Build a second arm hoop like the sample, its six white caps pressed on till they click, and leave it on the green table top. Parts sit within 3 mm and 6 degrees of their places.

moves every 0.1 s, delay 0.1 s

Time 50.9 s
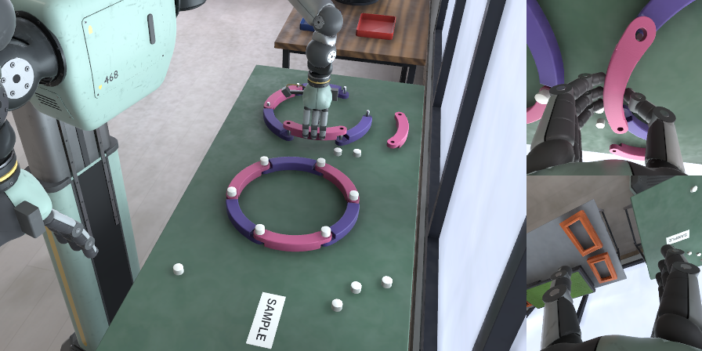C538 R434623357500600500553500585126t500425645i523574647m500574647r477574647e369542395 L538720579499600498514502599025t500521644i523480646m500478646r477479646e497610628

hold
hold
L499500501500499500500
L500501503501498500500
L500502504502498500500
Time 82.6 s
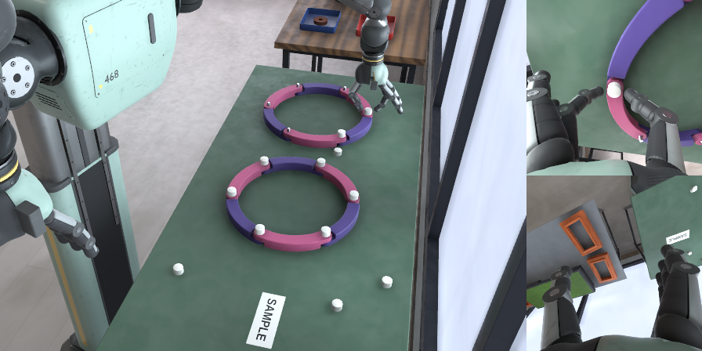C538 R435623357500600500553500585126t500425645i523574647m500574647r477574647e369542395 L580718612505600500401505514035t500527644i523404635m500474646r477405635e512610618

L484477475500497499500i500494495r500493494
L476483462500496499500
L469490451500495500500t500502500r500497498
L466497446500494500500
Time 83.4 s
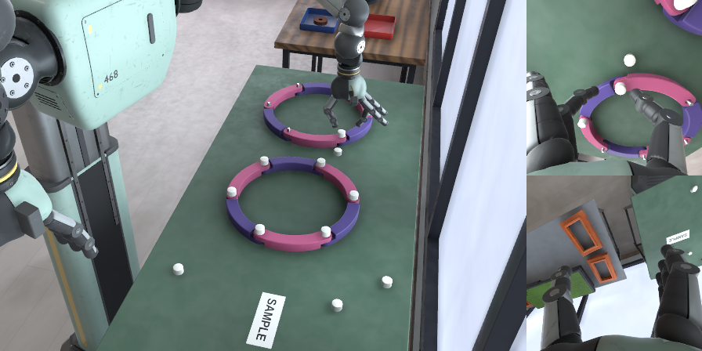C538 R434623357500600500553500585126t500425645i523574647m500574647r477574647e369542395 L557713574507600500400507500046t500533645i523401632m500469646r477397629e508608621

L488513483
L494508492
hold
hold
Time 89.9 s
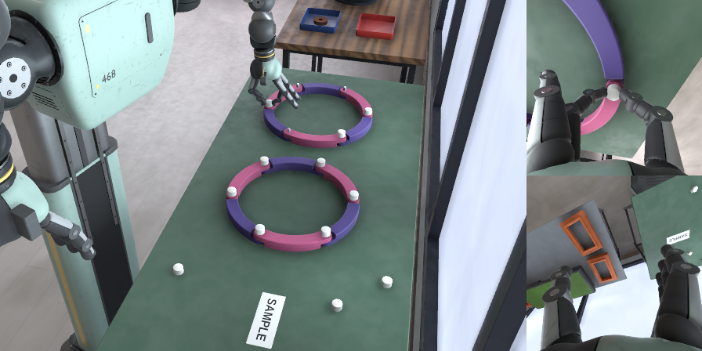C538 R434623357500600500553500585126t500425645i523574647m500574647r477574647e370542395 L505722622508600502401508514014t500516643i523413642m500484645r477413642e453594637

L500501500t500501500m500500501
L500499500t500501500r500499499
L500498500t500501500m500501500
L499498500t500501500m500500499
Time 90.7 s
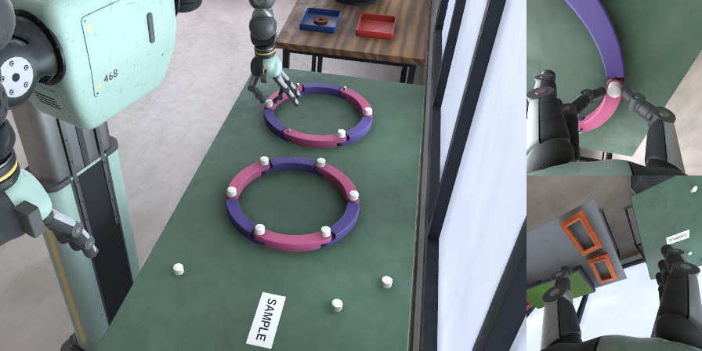C538 R434623357500600500553500585126t500425645i523574647m500574647r477574647e370542395 L506719622508600502401507514029t500523644i523410639m500476646r477409639e451592636

L506483478500507500500i500491493
L509484465500511500500i500494495m500498500r500495496
L512488452500515500500r500496497
L513492442499519500500r500496497e537510500
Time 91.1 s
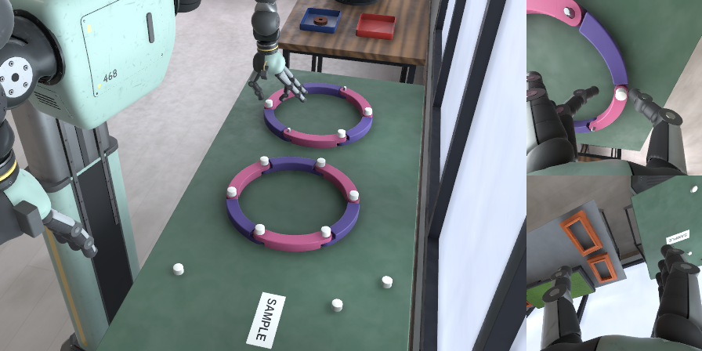C538 R434623357500600500553500585126t500425645i523574647m500574647r477574647e370542395 L509712610508600501404507527045t500532645i523399631m500469646r477404635e457591636

L512495438500520500500r500496497e542515500
L509495440500519500500i500499499r500496496
L506495440499520500500r500496496
L503496443500520500500r500497497
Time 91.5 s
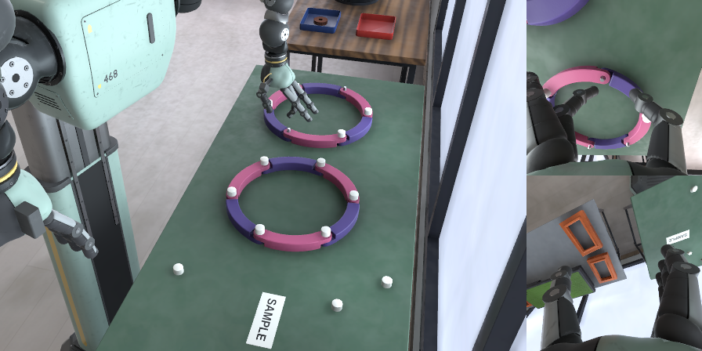C538 R434623357500600500553500585126t500425645i523574647m500574647r477574647e370542395 L514709583507600498416507554046t500532645i523398630m500469646r477400632e477597635

L500496441500520500500
L498497442500520500500
L495497444499520500500
L492497444499520501500
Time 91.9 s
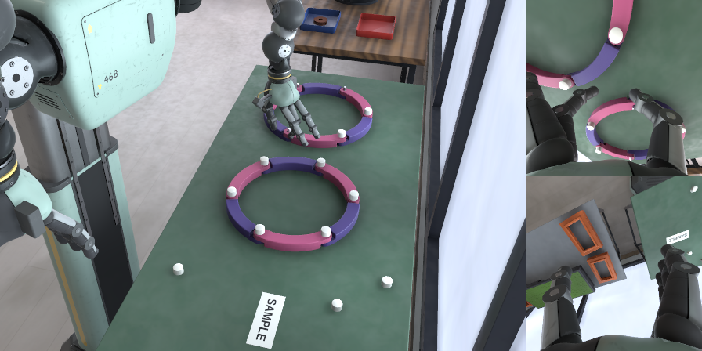C538 R434623357500600500553500585126t500425645i523574647m500574647r477574647e369542395 L515708557506600496436507577046t500532645i523398629m500469646r477398629e503607624

L489498445500520500500
L487499446500520500500e555522444
L484499446500520500500e552516437
L482499447500520500500e547508430
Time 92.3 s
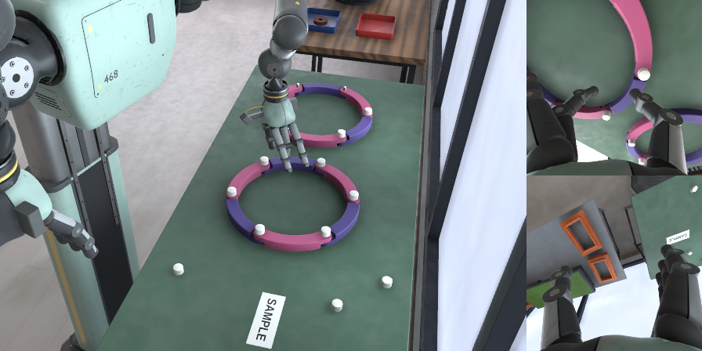C538 R434623357500600500553500585126t500425645i523574647m500574647r477574647e369542395 L510708533504600494462507592046t500532645i523398629m500469646r477398629e527616600

L478500448500520501500e541497421
L475501449500520501500e535484414
L473501451500520500500e525484414
L470501451500520500500e514493416
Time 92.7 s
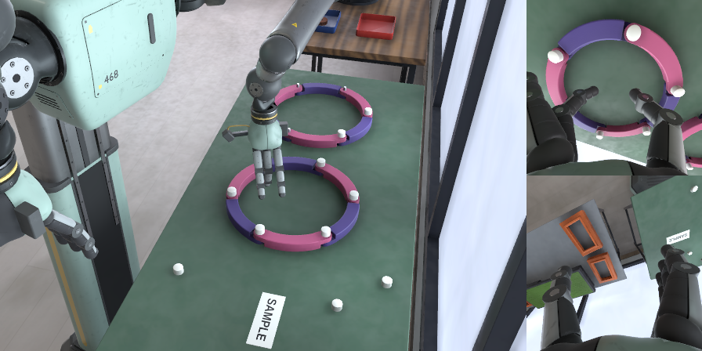C538 R434623357500600500553500585126t500425645i523574647m500574647r477574647e369542395 L501708509502600494492507599046t500532645i523398629m500469646r477398629e543612563

L467502452500520501500e503494418
L464503453499520501500e495495422
L462503454499520500500e487501426
L459503455500520500500e482507431
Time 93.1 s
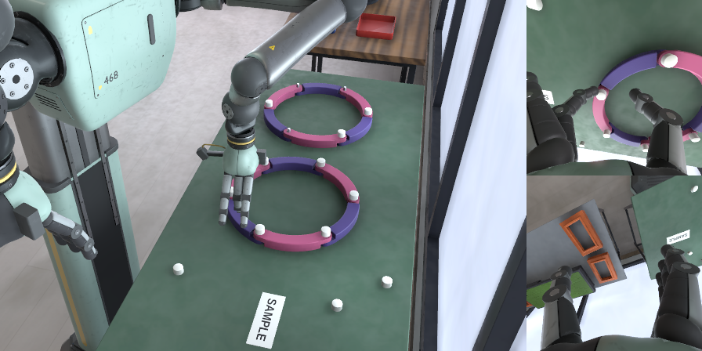C538 R434623357500600500553500585126t500425645i523574647m500574647r477574647e369542395 L487710488499600493522507597046t500532645i523398629m500469646r477398629e541611528

L457504456500520501500e475504435
L455505458500519501500e468494435
L458507463499517500500e466497444
L462510468499515500500e470507458
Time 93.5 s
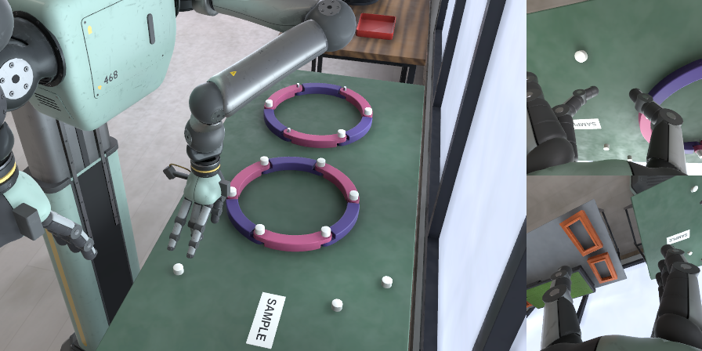C538 R434623356500600500553500585126t500425645i523574647m500574647r477574647e369542395 L468712468497600495549506587046t500532645i523398629m500469646r477398629e527610500

L471512478499511501500
L483512488499507501500
L493508496
hold
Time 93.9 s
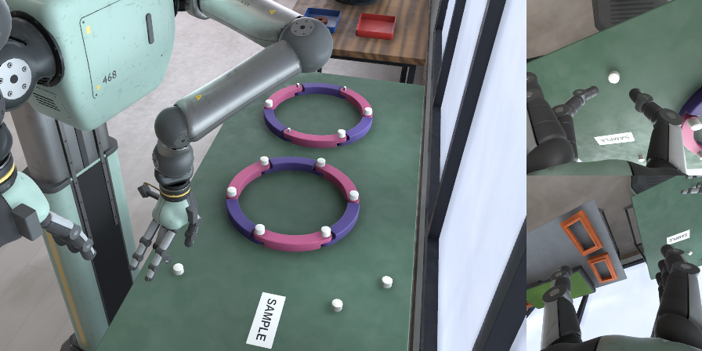C538 R434623357500600500553500585126t500425645i523574647m500574647r477574647e369542395 L457717459496600495562507578046t500532645i523398629m500469646r477398629e520615492

hold
L499499502500500500500
L499501501t500499500m500501500
L499510501t500495500m500505500
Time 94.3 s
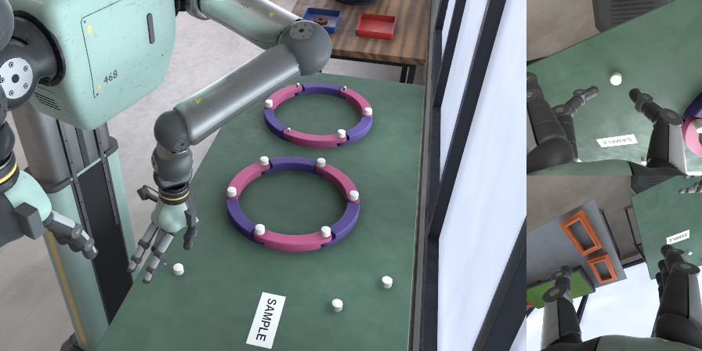C538 R434623357500600500553500585126t500425645i523574647m500574647r477574647e369542395 L457717459495600495562507578046t500532645i523398629m500469646r477398629e520615491

L499519502t500492500m500508500
L499521501t500489500m500511500
L499518501t500488500m500511500
L499511501t500488500m500511500
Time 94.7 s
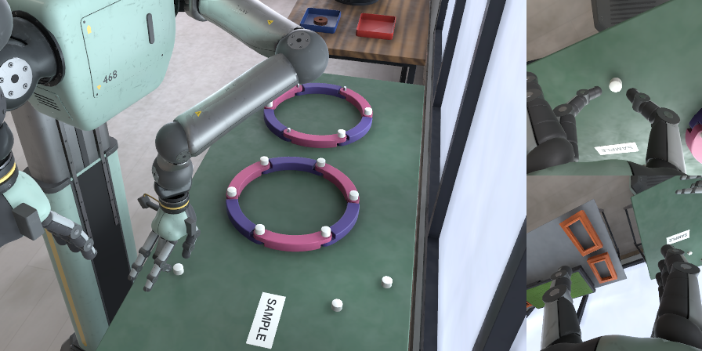C538 R434623357500600500553500585126t500425645i523574647m500574647r477574647e369542395 L457725459496600495562507578030t500524645i523398629m500477646r477398629e519621492

L499505501t500498500m500503500
L500501501t500495498i500503502m500509497r500503502
Lt500491496i500506505m500514494r500506505
Lt500489496i500506505m500517493r500506505
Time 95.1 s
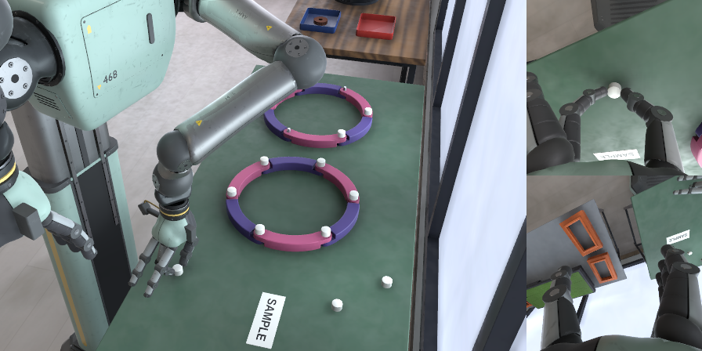C538 R434623357500600500553500585126t500425645i523574647m500574647r477574647e369542395 L457728459496600495562507578017t500518645i523399631m500484646r477399630e519622492

L500498501i500506505r500506505
L500492501i500506505r500506505
L500485502t500490496i500507505r500507505
L502474504t500492497i500507504m500510496r500507504e505479500
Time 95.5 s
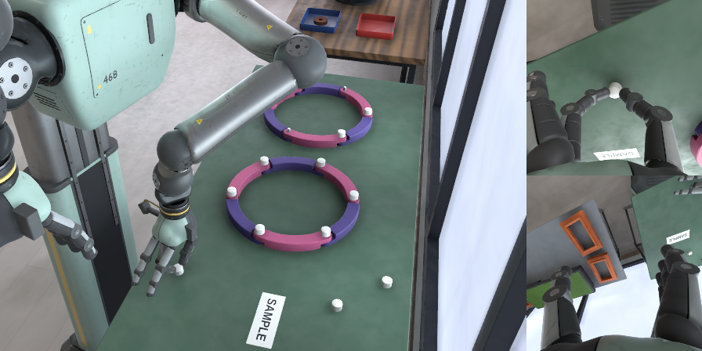C538 R434623357500600500553500585126t500425645i523574647m500574647r477574647e369542395 L457725459496600495562507578011t500515644i523406636m500487645r477406636e519620492

L506465507t500491497i500507504m500512495r500507504
L516468515i500507504m500514495r500507504
L526478524i500507504r500507504
L535486534i500507504m500515494r500507504
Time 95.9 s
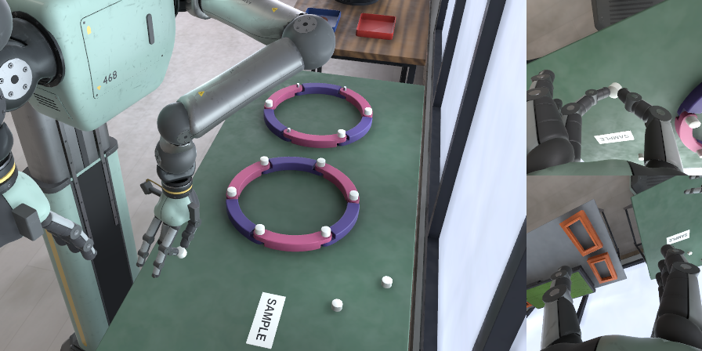C538 R434623356500600500553500585126t500425645i523574647m500574647r477574647e369542395 L462713463495600494562507578010t500514643i523414641m500486646r477414641e527610499

L541491541i500506503m500516493r500507503
L543494546e530486557
Re502500499 L541495547501500499500
L538495548
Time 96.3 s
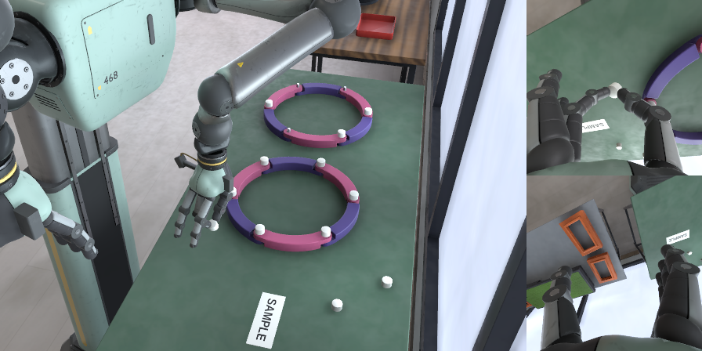C538 R434623357500600500553500585126t500425645i523574647m500574647r477574647e369543396 L480709481495600494562507578010t500514643i523421645m500487646r477422645e540604524

L536496549
L534498551
L533497551
L531498552
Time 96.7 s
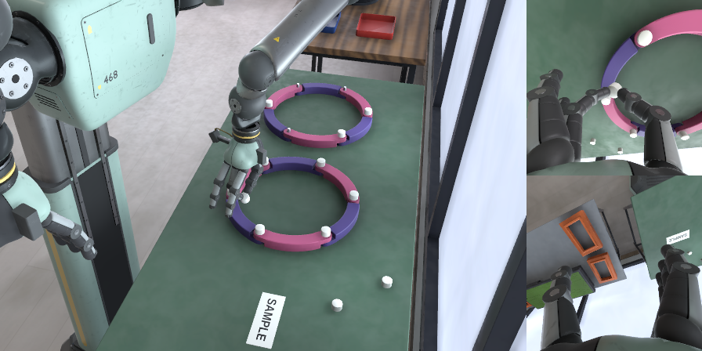C538 R434623357500600500553500585126t500425645i523574647m500574647r477574647e369542395 L496707503496600495562507578010t500514643i523421645m500487646r477422645e543602559

L528500553e483498578
L527500554501500499500e474498578
L525500554e465503576
L522502557e454511578
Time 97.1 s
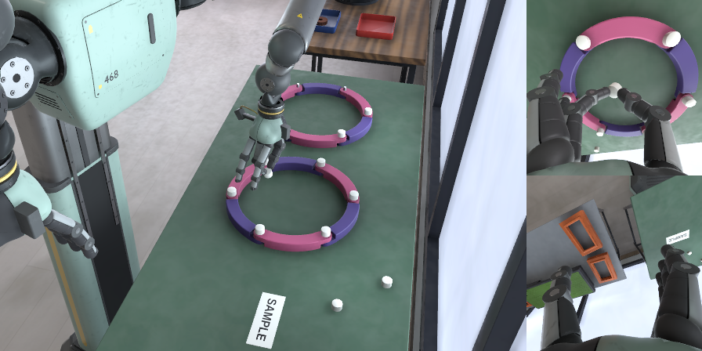C538 R434623357500600500553500585126t500425645i523574647m500574647r477574647e369542395 L508707526496600495562506578009t500514643i523421645m500487646r477422645e532602594

Re502500499 L520503558e443520573
L519503559
L517504560
L513505559501500499500e443506537
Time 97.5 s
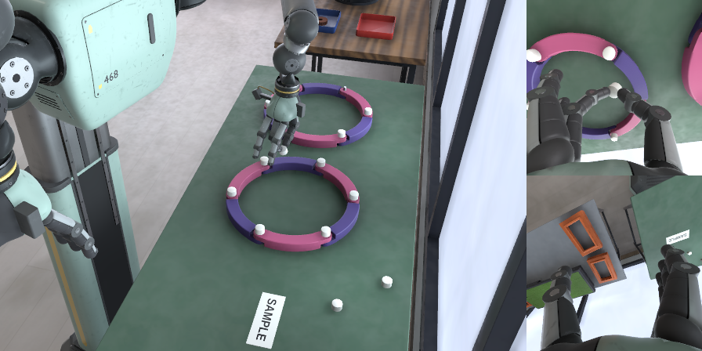C538 R434623357500600500553500585126t500425645i523574647m500574647r477574647e369542395 L517709552496600495562506578009t500514643i523421645m500487646r477422645e504609623

L511506560e446501528
L509506556e454501519
L507506548e463501513
L504508534e477501507
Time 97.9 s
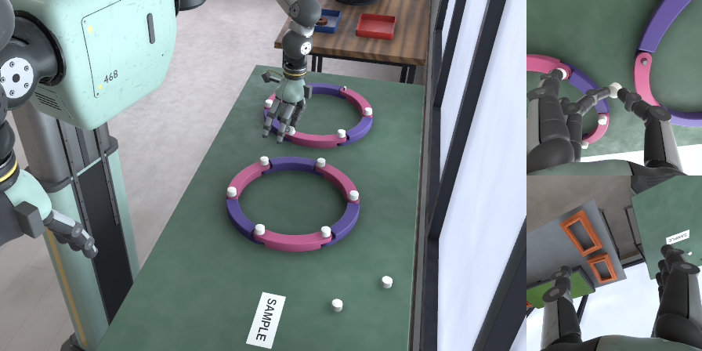C538 R434623357500600500553500585126t500425645i523574647m500574647r477574647e369542395 L521711577496600496562506579009t500514643i523421645m500487646r477422645e483610633

L502509521501500500500e489501504
L500506509
hold
L499499500
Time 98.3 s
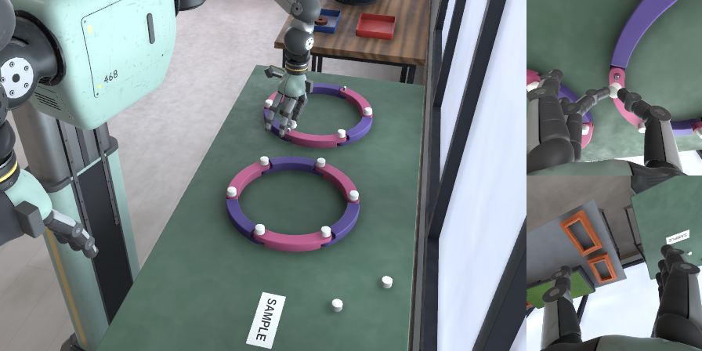C538 R434623357500600500553500585126t500425645i523574647m500574647r477574647e370542395 L522715585496600497562505579009t500514643i523421645m500487646r477422645e480610634

hold
hold
L497501502t500493498i500501500m500517492
L494504504
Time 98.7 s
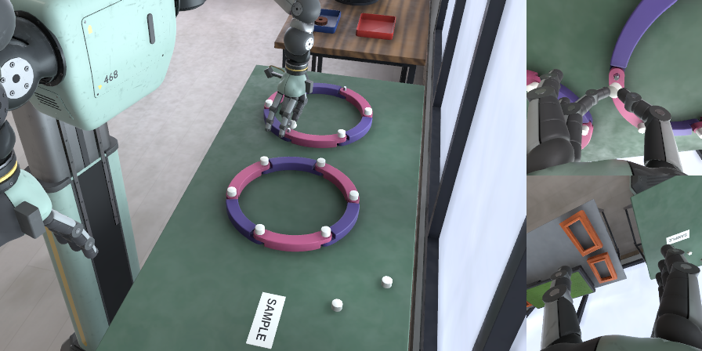C538 R434623357500600500553500585126t500425645i523574647m500574647r477574647e369542395 L522714585496600497562505579009t500514643i523421645m500487646r477422645e480610634

L494506505501500500500
L496506504
L497506502
L499506500
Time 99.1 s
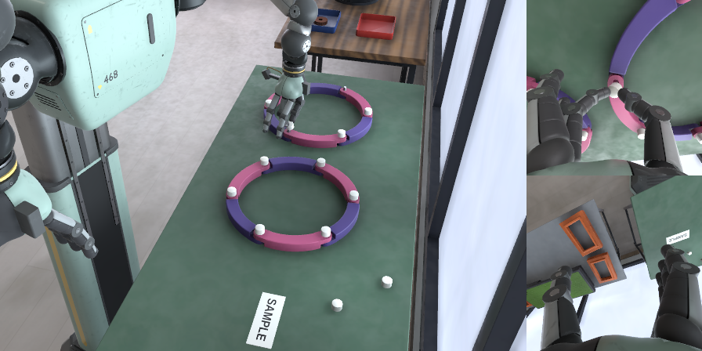C538 R434623357500600500553500585126t500425645i523574647m500574647r477574647e369542395 L520717587496600498562504579010t500514644i523422645m500487646r477422645e479610634

L499506500
L499504500
hold
hold
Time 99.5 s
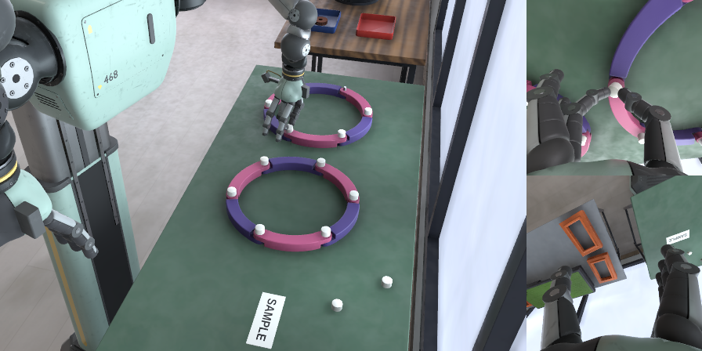C538 R434623357500600500553500585126t500425645i523574647m500574647r477574647e369542395 L520719587496600498562504579010t500515644i523422645m500487646r477422645e480610634

L499497500
L500493500
L504490496
L506489493
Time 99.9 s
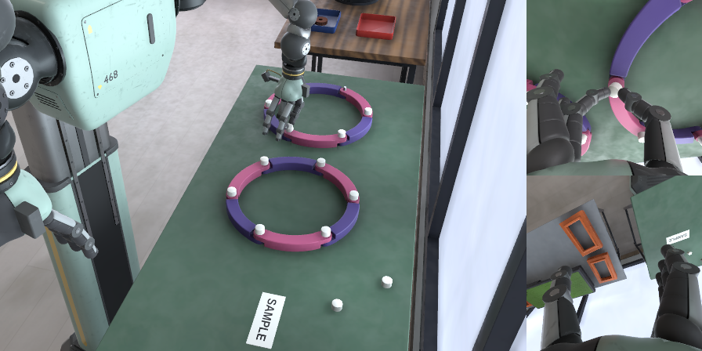C538 R434623357500600500553500585126t500425645i523574647m500574647r477574647e369542395 L520717587496600498562504579010t500515644i523422645m500487646r477422645e480609634

L504491495
L501495498
L500497500
hold
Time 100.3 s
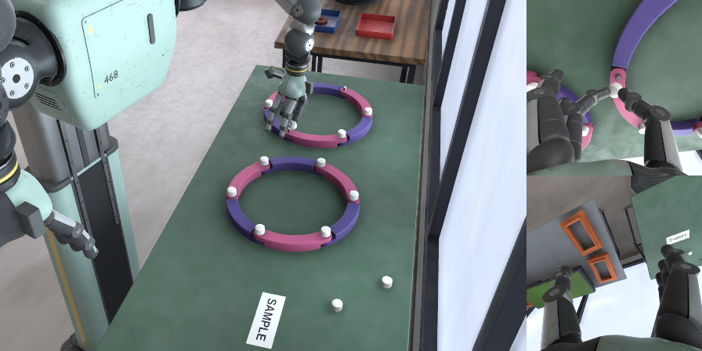C538 R434623357500600500553500585126t500425645i523574647m500574647r477574647e369542395 L522715585496600498562504579010t500515644i523422645m500487646r477422645e481609634

hold
hold
L498501505494500509500
L497502509489500517500
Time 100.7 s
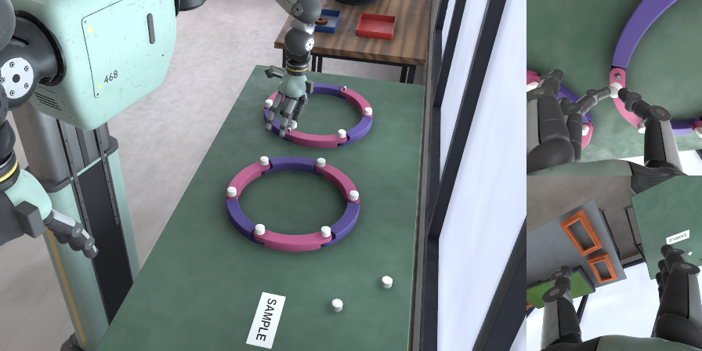C538 R434623357500600500553500585126t500425645i523574647m500574647r477574647e369542395 L522715586491599494561510578010t500515644i523422645m500487646r477422645e482609634

L498504509488500516500
L498506507491499511500
L498506504496500506500
L498506501499500502500
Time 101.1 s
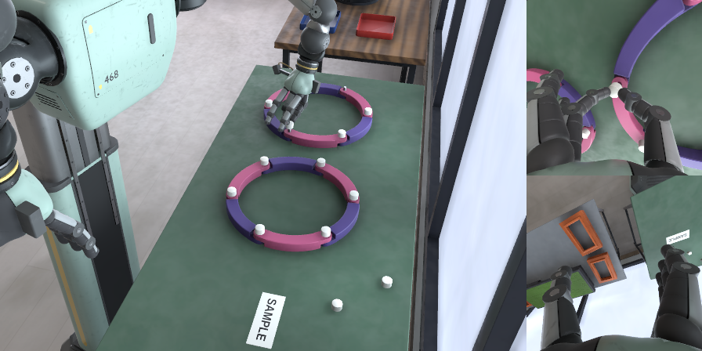C538 R435623357500600500553500585126t500425645i523574647m500574647r477574647e369542395 L521717588473595481557531576010t500515644i523422645m500487646r477422645e487609632

L499505499
L499503500500500500500
L499501500
hold
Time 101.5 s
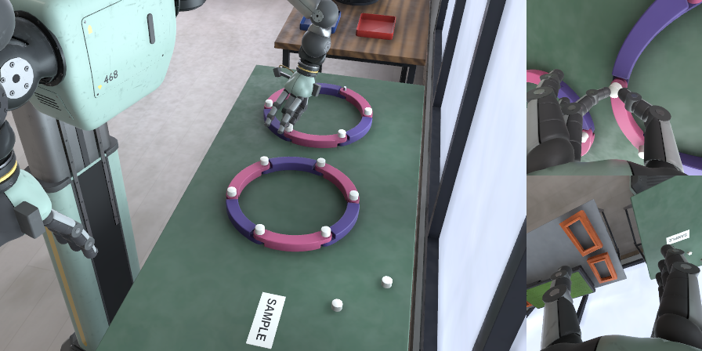C538 R434623357500600500553500585126t500425645i523574647m500574647r477574647e369542395 L521719588473594481557531576010t500515644i523422645m500487646r477422645e488609632

L499500500
hold
Lt500489496m500519491
L499501500t500485494m500524487
L499504500m500525486
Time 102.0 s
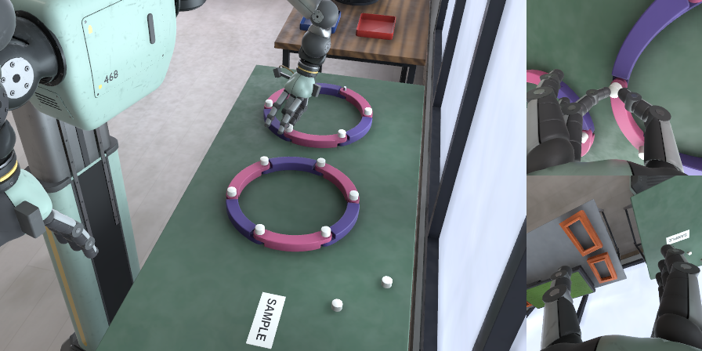C538 R434623357500600500553500585126t500425645i523574647m500574647r477574647e369542395 L521719588473594481557531576010t500514644i523422645m500487646r477422645e489609631

L499507500t500485494m500526486
L499509500
L498510500
L498511500t500486494m500527487
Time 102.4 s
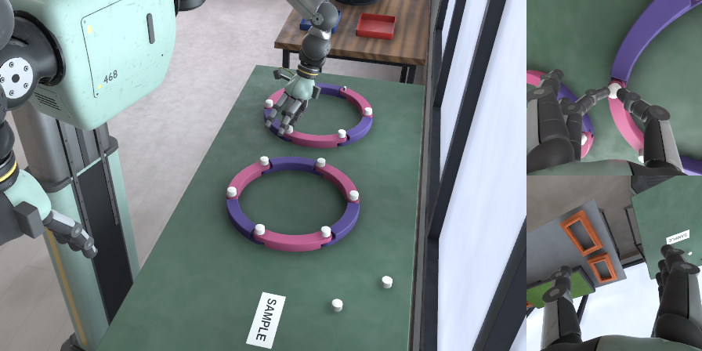C538 R434623357500600500553500585126t500425645i523574647m500574647r477574647e369542395 L521721588473594481557531576009t500512643i523422645m500485646r477422645e490609631

Lt500485493m500529485
Lt500483492m500533483
Lt500482491m500536480
Lt500480490m500538478
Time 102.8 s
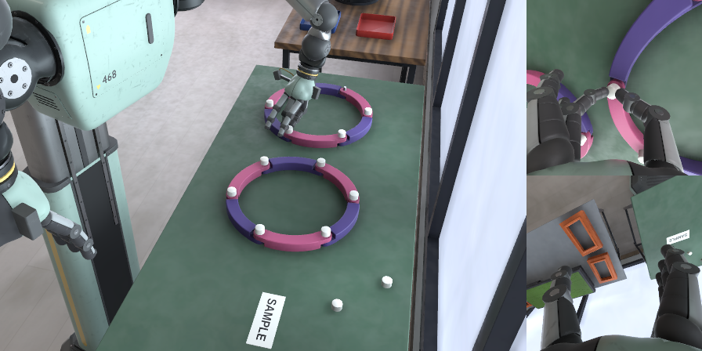C538 R434623357500600500553500585126t500425645i523574647m500574647r477574647e370542395 L521721588473594481557532576008t500510642i523422645m500484646r477422645e490609631

Lm500540477
Lt500480490m500540476
hold
hold
L498511500
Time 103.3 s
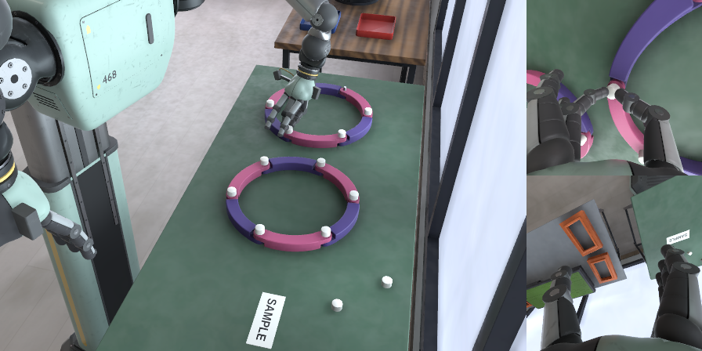C538 R434623357500600500553500585126t500425645i523574647m500574647r477574647e370542395 L521721588473594481557532576008t500510641i523422645m500484646r477422645e490609631

L498512500
L498513501
L498514501
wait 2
L498509501t500489495m500525489
L498505501t500499500m500503500
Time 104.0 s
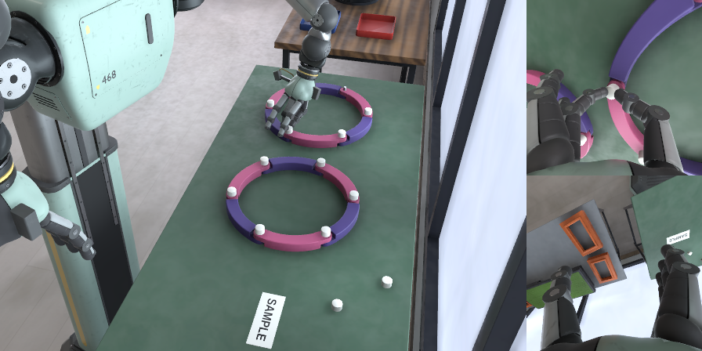C538 R434623357500600500553500585126t500425645i523574647m500574647r477574647e370543395 L521721588473594480557532575008t500509641i523422645m500484646r477422645e490609631

L498501501t500501500m500500501
L498498501t500501500m500499500
L498497500t500501500
L498497500t500501500m500499500
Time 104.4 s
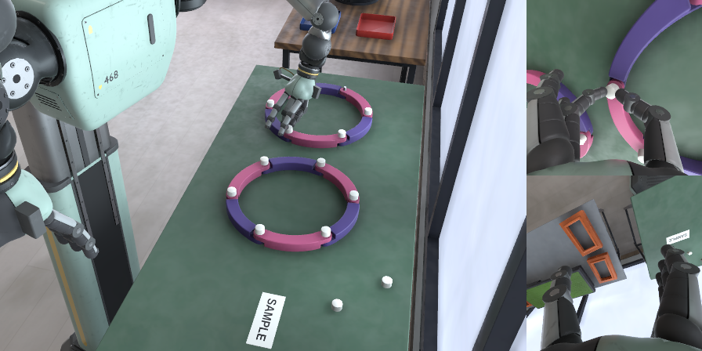C538 R434623357500600500553500585126t500425645i523574647m500574647r477574647e370542395 L521720589473594481557532576012t500511641i523422645m500482646r477422645e489609631

L498495500t500505500i500498499m500496500r500498499
L499492499t500515502i500488494m500491500r500488494
L500487495t500518503i500483491m500488501r500486492
L501484488500500499500t500517503r500483490
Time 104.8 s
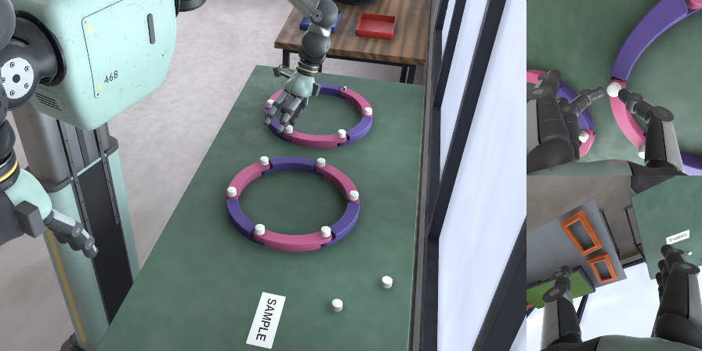C538 R434623357500600500553500585126t500425645i523574647m500574647r477574647e369542395 L521717588473594481557531576028t500521643i523413640m500475646r477414641e488608632

L502484474501500499500i500487491r500488492
L504485460501500498500r500491494
L506489448502500498500r500493494
L506492441502500498500t500502500i500496496r500495496
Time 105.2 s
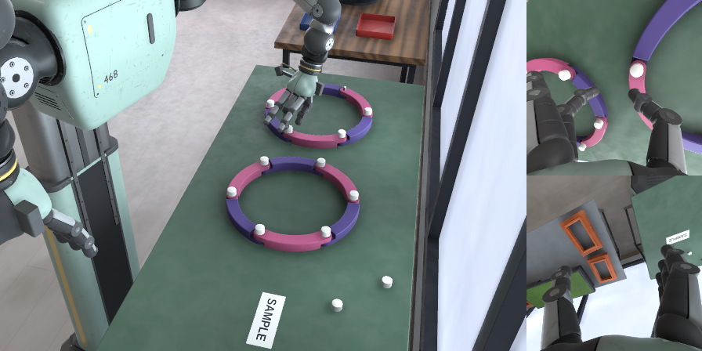C538 R434623357500600500553500585126t500425645i523574647m500574647r477574647e370542395 L523711571475595483558528576044t500531645i523401632m500470647r477401632e495608629

L506494437501500497500i500497497r500496497
L506495437501500497500i500497497
L506495437501500497500i500497498
L506496438501500497500e549496455
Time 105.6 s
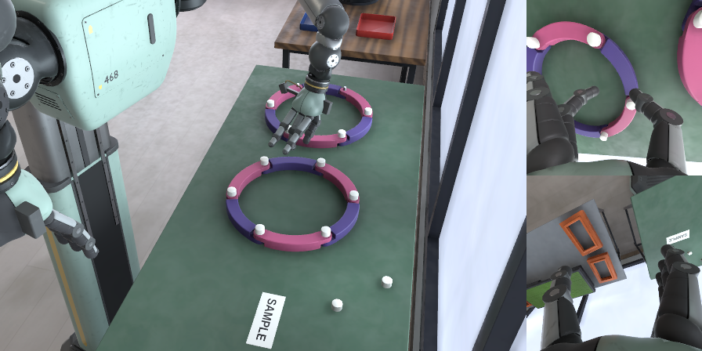C538 R434623357500600500553500585126t500425645i523574647m500574647r477574647e369542395 L527709543480597486559524577045t500532645i523400632m500470647r477397629e516608615

L506497437501500497500i500496497
L508497436501500497500i500498498
L506498438501500498500
L506499438501500497500
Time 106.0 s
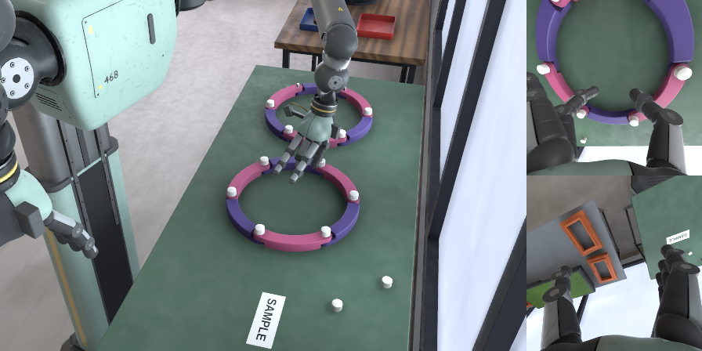C538 R434623357500600500553500585126t500425645i523574647m500574647r477574647e369542395 L531708515483598488560520577045t500532645i523399630m500470647r477397629e534607590

L507500438501500497500i500498498e526499434
L507500437501500497500
L507501437501500497500
L506502437501500497500
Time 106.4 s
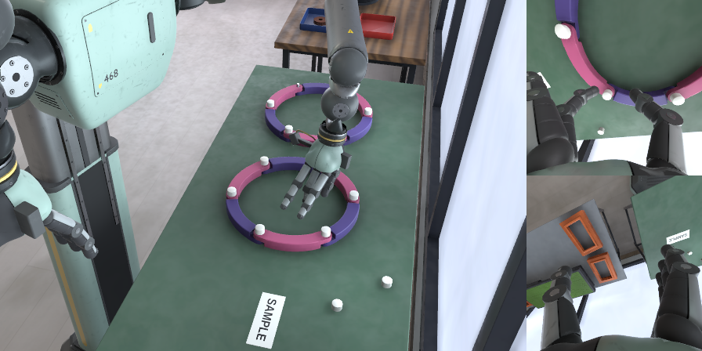C538 R434623357500600500553500585126t500425645i523574647m500574647r477574647e369542395 L535709487487599491561515578045t500532645i523400631m500470647r477397629e543608561

L507502438501500497500
L507503437501500497500e496501431
L507505437501500497500
L507506439501500496500
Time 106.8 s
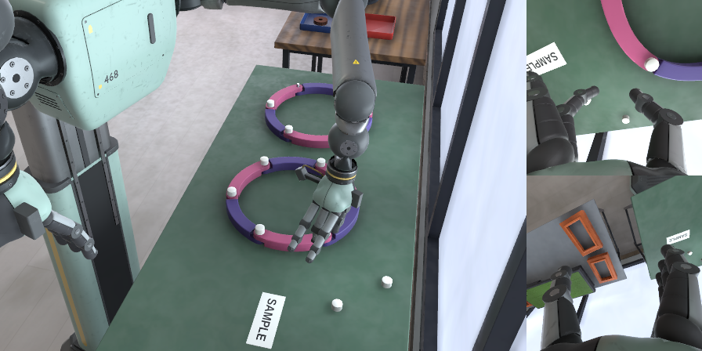C538 R434623357500600500553500585126t500425645i523574647m500574647r477574647e369542395 L539710459491599493561511578045t500532645i523400631m500470647r477397629e542609531

L506508444501500497500
L505511453500500497500
L504513468
L503512482500500498500
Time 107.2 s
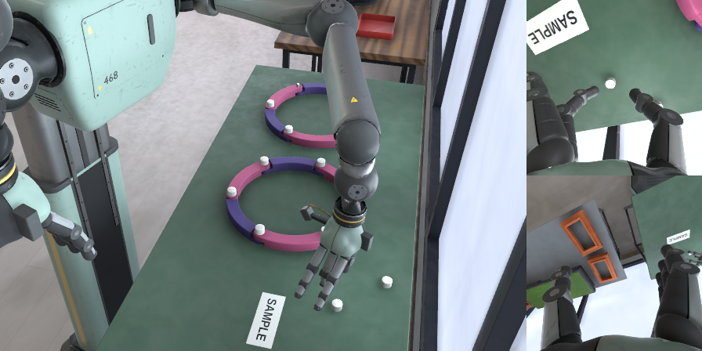C538 R434623356500600500553500585126t500425645i523574647m500574647r477574647e369542395 L541715438495600495562508578045t500532645i523400631m500470647r477397629e533613509

L502508493500500499500
hold
hold
hold
